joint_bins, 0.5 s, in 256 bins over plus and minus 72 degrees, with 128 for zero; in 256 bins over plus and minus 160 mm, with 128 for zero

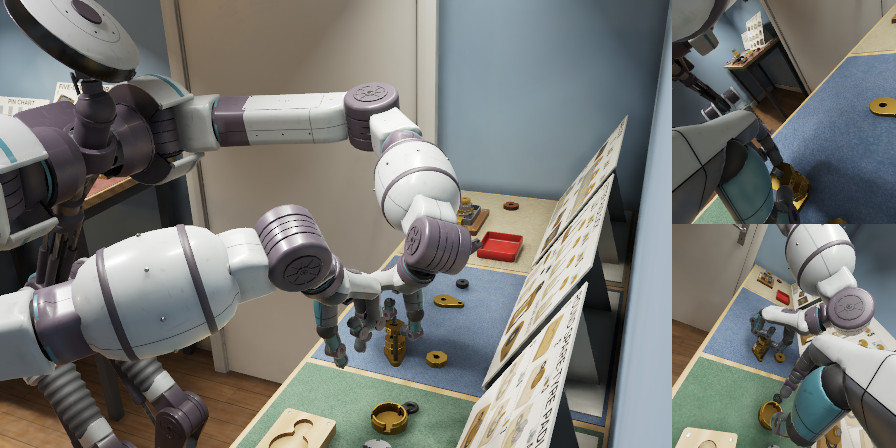R joints 113 45 -77 96 -75 66 148, 750 -87 154, 1 1 -100, 17 98 2, 11, tips 21 36 153, 23 80 155, 8 55 93. L joints 124 26 -106 80 119 -107 -142, 706 126 51, -1 1 -100, 97 -26 -1, 17, tips 24 -32 133, 26 -83 135, 9 -55 79. Torso joints 400. Camera 1203 -790 726, -51 76 -40, 84 54 -5

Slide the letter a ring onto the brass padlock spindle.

128 128 128 128 128 128 128 24 128 128 128 128 128 128 128 128 128 126 128 128 127 127 129 128 4 128 128 128 128 128 128 128 128 128 128
